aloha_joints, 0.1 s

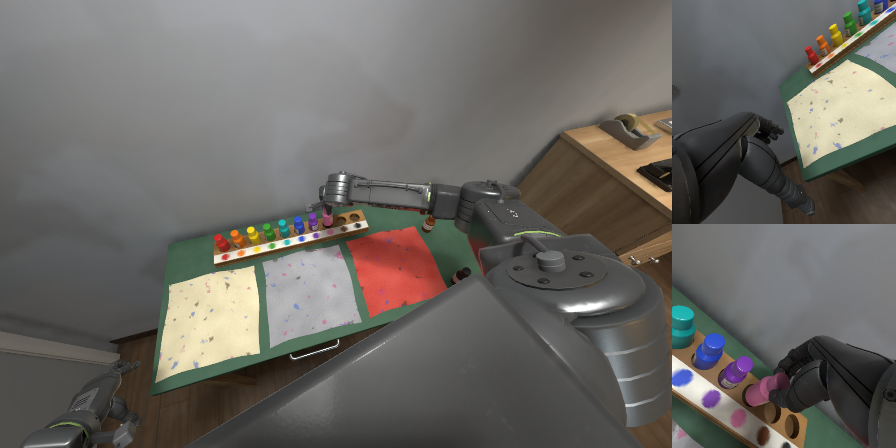R joints 43 47 -67 98 24 -65 69, 548 -233 908, 0 0 -100, 98 -21 0, 16, tips 12 24 105, 20 52 106, 5 52 105, -8 35 47, -18 35 43. L joints -47 44 13 142 21 -58 31, 299 302 938, 0 0 -100, -100 0 0, 81, tips 13 10 103, 18 -89 104, 3 -90 105, -11 -90 102, -24 -88 86. Torso joints 842. Base. Head -28 55. Camera 116 -34 1501, 51 -27 -82, -47 -88 0
[-0.814, 0.764, 0.227, 2.474, 0.360, -1.015, 0.547, 1.00, 0.013, 0.010, 0.103, 0.018, -0.089, 0.104, 0.003, -0.090, 0.105, -0.011, -0.090, 0.102, -0.024, -0.088, 0.086, 0.756, 0.819, -1.162, 1.705, 0.415, -1.130, 1.203, 0.19, 0.012, 0.024, 0.105, 0.020, 0.052, 0.106, 0.005, 0.052, 0.105, -0.008, 0.035, 0.047, -0.018, 0.035, 0.043, 0.842, 0.000, 0.000, 0.000, -0.490, 0.958]

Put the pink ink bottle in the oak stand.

[-0.814, 0.764, 0.227, 2.474, 0.360, -1.016, 0.547, 1.00, 0.013, 0.010, 0.103, 0.018, -0.089, 0.104, 0.003, -0.090, 0.105, -0.011, -0.090, 0.102, -0.024, -0.088, 0.086, 0.752, 0.813, -1.164, 1.692, 0.410, -1.121, 1.203, 0.01, 0.014, 0.037, 0.101, 0.018, 0.043, 0.103, 0.005, 0.047, 0.103, -0.009, 0.035, 0.047, -0.017, 0.034, 0.043, 0.842, 0.000, 0.000, 0.000, -0.491, 0.958]
